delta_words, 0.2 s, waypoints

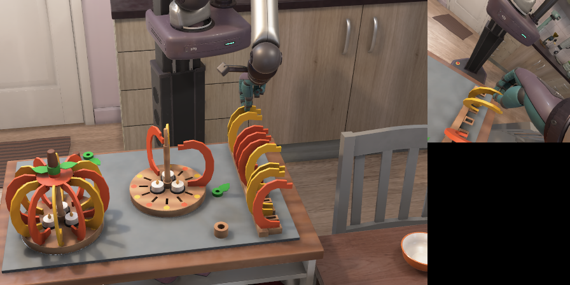R 100 906 1535, 0 100 1, -16 -1 99, 1, tips 15 41 124, 21 58 125, 3 57 127, -10 40 66, -22 39 59. Base. Camera 1076, 1 56 83, 100 -1 0

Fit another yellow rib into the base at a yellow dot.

R up 16 tipaway 3 close 1t500511496i500495498m500497499r500500500l500500500
